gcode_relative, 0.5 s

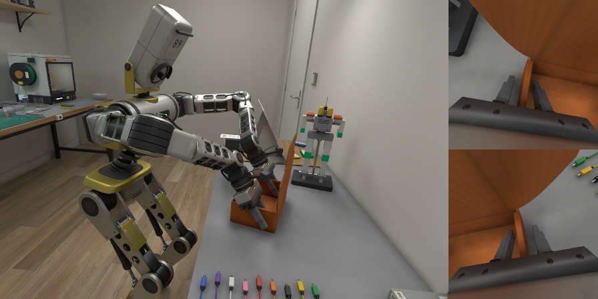R 555 -124 35, 60 -4 -80, -2 -100 3, 37. L 559 98 34, 60 1 -80, -3 -100 -4, 37. Base. Camera 637 -805 488, -30 90 -33, 94 34 6

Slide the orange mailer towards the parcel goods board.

T1 G91 G1 X-4.3 Y20.4 Z-0.6 A2.1 B4.4 C0.1 S37.4
T2 G91 G1 X-5.9 Y-15.8 Z-0.3 A-2.0 B4.5 C0.3 S37.4
